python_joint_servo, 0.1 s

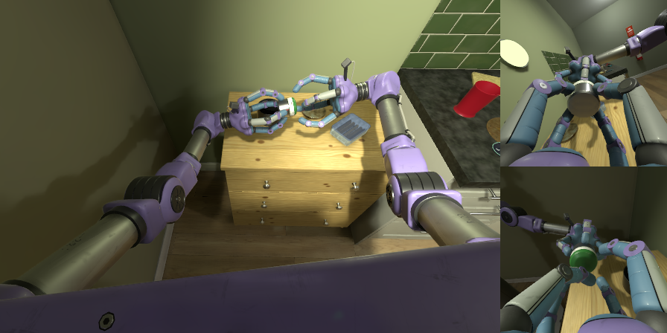R joints 38 23 54 142 -128 104, 670 -248 227, 3 98 -21, 55 -19 -82, 15, tips 0 18 156, 52 0 179, 0 52 179, -52 0 179. L joints 45 -14 27 125 -100 32, 672 -180 212, -3 -98 21, -94 10 33, 55, tips 0 37 178, 36 0 178, 0 -38 179, -38 0 179. Camera 91 -8 737, 56 -6 -83, -11 -99 0
right.servo_j([0.655, 0.408, 0.948, 2.486, -2.227, 1.806])
right.gripper.move(0.015)
right.move_thumb(0.000, 0.018, 0.156)
right.move_index(0.052, 0.000, 0.179)
right.move_middle(0.000, 0.052, 0.179)
right.move_ring(-0.052, 0.000, 0.179)
left.servo_j([0.782, -0.241, 0.475, 2.189, -1.746, 0.556])
left.gripper.move(0.055)
left.move_thumb(0.000, 0.037, 0.178)
left.move_index(0.036, 0.000, 0.178)
left.move_middle(0.000, -0.038, 0.179)
left.move_ring(-0.038, 0.000, 0.179)

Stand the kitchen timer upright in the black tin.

right.servo_j([0.651, 0.404, 0.955, 2.484, -2.223, 1.775])
right.move_thumb(0.000, 0.019, 0.152)
right.move_middle(0.000, 0.053, 0.179)
left.servo_j([0.782, -0.241, 0.476, 2.190, -1.747, 0.557])
left.gripper.move(0.040)
left.move_thumb(0.000, 0.015, 0.168)
left.move_index(0.007, 0.000, 0.163)
left.move_middle(-0.001, -0.006, 0.163)
left.move_ring(-0.006, -0.001, 0.163)
